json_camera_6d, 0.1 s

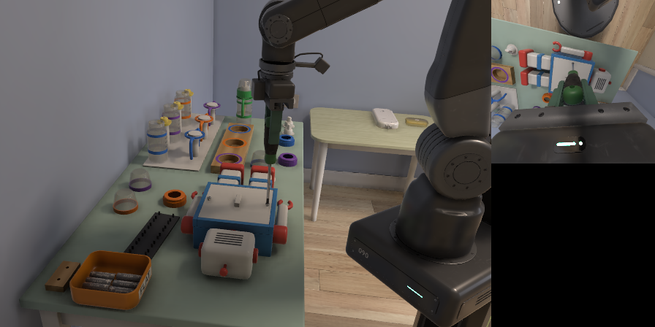R 54 -60 875, -5 89 45, 17 45 -88, 31. Base. Camera 585, 4 -89 -45
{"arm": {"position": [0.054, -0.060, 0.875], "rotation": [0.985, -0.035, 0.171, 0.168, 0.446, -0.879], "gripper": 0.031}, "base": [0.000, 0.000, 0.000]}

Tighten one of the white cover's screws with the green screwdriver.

{"arm": {"position": [0.053, -0.054, 0.877], "rotation": [0.990, -0.019, 0.140, 0.134, 0.447, -0.884], "gripper": 0.021}, "base": [0.000, 0.000, 0.000]}
